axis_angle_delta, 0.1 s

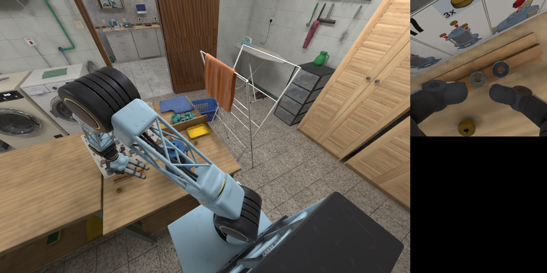R 624 373 836, 0 0 -100, -55 -84 1, 25, tips 0 -25 158, 30 124 157, 0 23 160, -30 125 157. Base. Camera 8 163 1631, 58 -35 -73, -51 -86 0

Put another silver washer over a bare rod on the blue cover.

position: 0.1 0.0 -0.5; gripper: 2.5; thumb: 0.0 0.0 0.0; index: 0.0 0.0 0.1; middle: 0.0 0.0 0.0; ring: 0.0 0.0 0.0
